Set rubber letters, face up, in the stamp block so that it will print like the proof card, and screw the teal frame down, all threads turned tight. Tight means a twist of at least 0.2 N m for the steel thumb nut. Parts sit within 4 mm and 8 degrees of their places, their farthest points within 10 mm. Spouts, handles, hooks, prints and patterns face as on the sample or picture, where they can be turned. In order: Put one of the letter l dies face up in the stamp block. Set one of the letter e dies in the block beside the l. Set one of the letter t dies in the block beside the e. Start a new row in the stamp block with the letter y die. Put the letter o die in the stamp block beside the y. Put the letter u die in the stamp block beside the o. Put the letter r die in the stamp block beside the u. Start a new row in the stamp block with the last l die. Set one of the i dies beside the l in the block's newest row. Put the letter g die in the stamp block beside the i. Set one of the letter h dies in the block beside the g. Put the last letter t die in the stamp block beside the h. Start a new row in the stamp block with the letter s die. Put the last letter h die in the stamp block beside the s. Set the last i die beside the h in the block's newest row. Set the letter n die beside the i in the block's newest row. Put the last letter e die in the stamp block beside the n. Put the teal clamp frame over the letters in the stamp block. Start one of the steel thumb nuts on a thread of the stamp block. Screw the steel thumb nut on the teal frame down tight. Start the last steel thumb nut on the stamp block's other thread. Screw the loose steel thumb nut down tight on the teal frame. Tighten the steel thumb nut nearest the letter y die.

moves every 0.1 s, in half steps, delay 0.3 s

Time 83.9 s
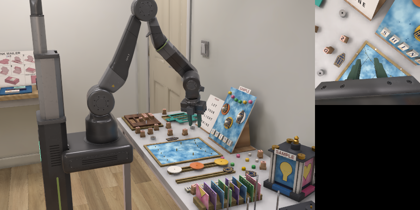C515 R549634638515596525586500449033e489501629

R589490412505532493500
R589490412505532493500
R590492413506530490500
R592498426506530490500
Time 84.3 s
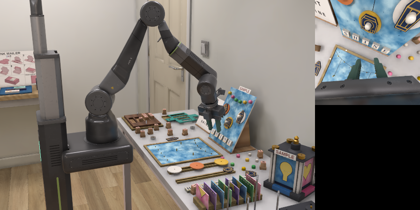C515 R569632618525593526571501430033e498507619

R594508447504532491500
R593522475504530491500
R593536504503528489500
R580544518502524490500
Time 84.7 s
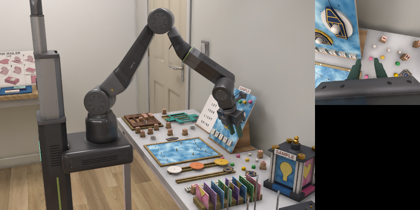C515 R593632600538590523550501413033e507515611

R557544522501518493500
R531536515500510496500
R512524509
R500512504
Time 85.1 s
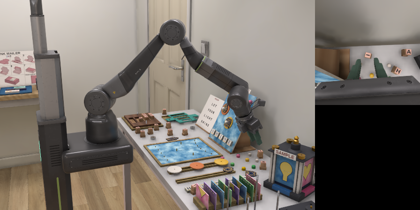C515 R610642601546587517534501406033e518526613

hold
hold
hold
hold
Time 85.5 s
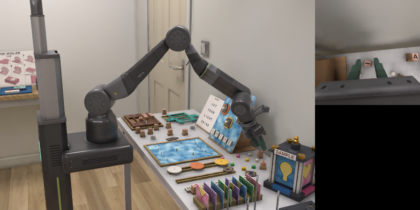C515 R612645602547587516533500405033e521529614

R498498501
R497498504
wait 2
R496496502
hold
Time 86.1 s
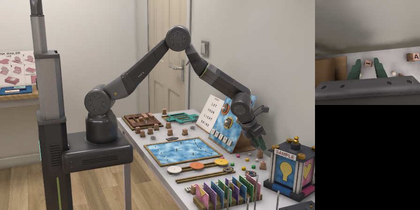C515 R612645602547587516533500405033e521529614

hold
R496500500500504500500
R492502498500506500500
R489506497500508500500
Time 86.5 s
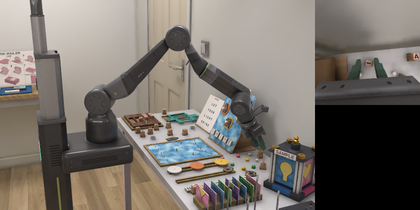C515 R612645603547587516533500405033e520528614

R489512497500508500500
R493520499500506500500
R498524501500504500500
R503520501
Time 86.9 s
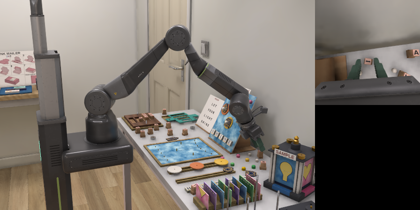C515 R610647602548587514527500404033e521528615

R501512502
hold
hold
R498498501500500500467
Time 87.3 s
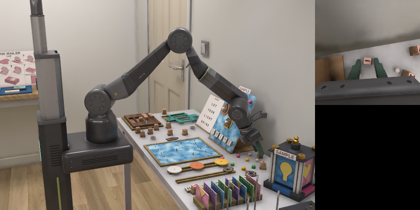C515 R610651602548587513526500403033e523531615

hold
hold
hold
hold
hold
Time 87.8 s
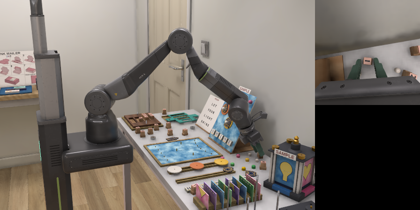C515 R610652602548587513526500403019e523531615

R498488501
R498476501
R496456502
R495438503499498498500
R479428507500490500500
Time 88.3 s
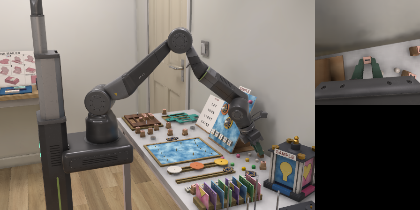C515 R610648602548587513526500403019e522530615

R458424511500482500500
R432428516500470500500
R409432524500458500500
R395436529501450502500
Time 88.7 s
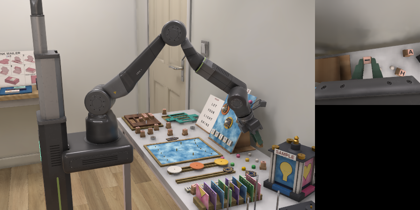C515 R604633603547587517535500406019e513520615

R388440533501446502500
R388452544501438502500
R391466559501428502500
R396488576501414502500
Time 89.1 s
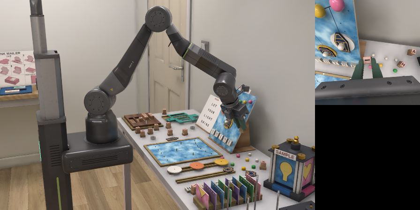C515 R581620610537587533567500426019e497506614

R399504591500404500500
R402514596500398500500
R402514596501396502500
R401516594501396502500
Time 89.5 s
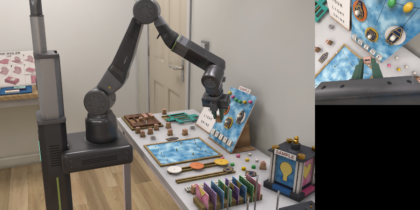C515 R562618624514587548596499474019e489502617

R402518591501396502500
R402518589501396502500
R405516585500396500500
R406516582500396500500
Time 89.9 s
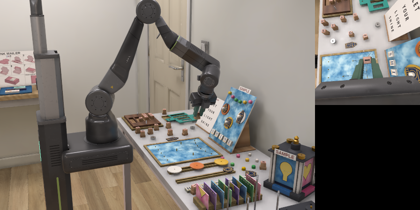C515 R538622647471587541582500558019e491502628

R408516581500398500500
R412514581500398500500
R416514579500398500500
R418516580501400502500
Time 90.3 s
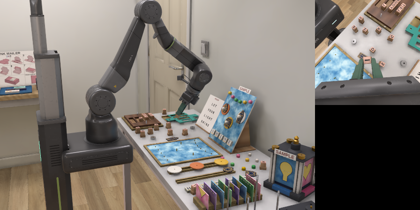C515 R518625665451587508516500599019e488503645

R420516579501400502500
R423516580500398500500
R425516584502398499500
R427516584503400501500
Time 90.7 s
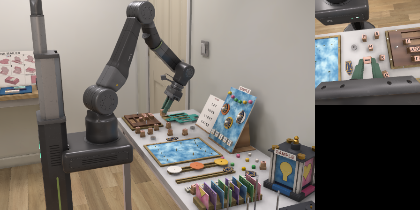C515 R502628680456586475450500587019e477505666

R427514584501400502500
R430516585502402499500
R435518582502408499500
R448522564503428501500
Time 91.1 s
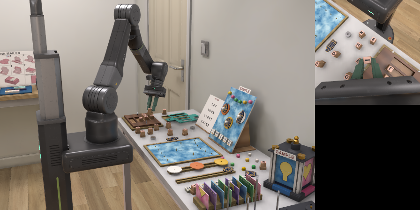C515 R484632702491586450401500517019e459508682

R466526546501450502500
R483522523501472502500
R495514507
R500506500
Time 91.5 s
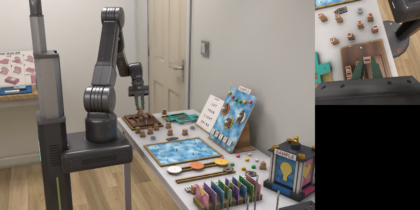C515 R474638715516587452405500468019e444512691

R501502497
hold
hold
hold
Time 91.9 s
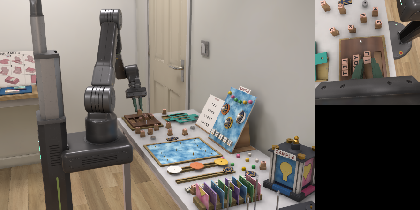C515 R474639715516587453406499466019e443514693

hold
R501498497
R503498496
hold
R501500497
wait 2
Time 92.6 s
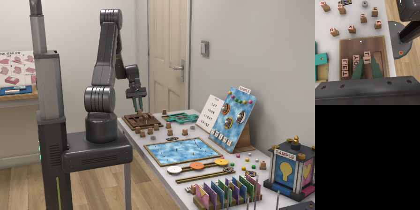C515 R474639715516587453406499466019e444514693

R499504498
R499510498
R499518498
R499524498
R501528497501498497500
